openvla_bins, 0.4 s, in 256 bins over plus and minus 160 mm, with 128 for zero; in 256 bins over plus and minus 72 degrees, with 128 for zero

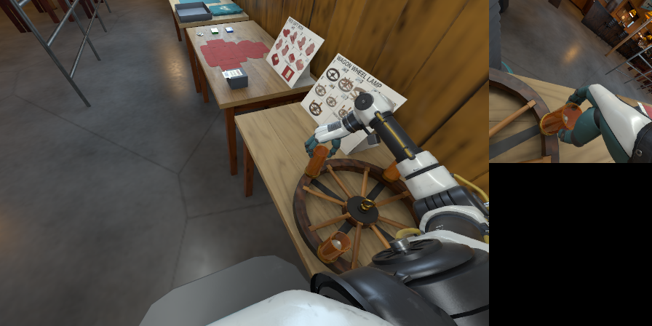R 272 -33 721, 1 62 79, -99 -10 9, 47, tips 15 13 124, 24 75 125, 6 75 125, -10 43 56, -22 42 51. Base. Camera 1503, 0 -62 -78

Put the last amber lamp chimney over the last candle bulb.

128 133 134 128 128 128 85 128 128 128 128 128 128 128 128 128 128 128 128 128 128 128 128 128 128
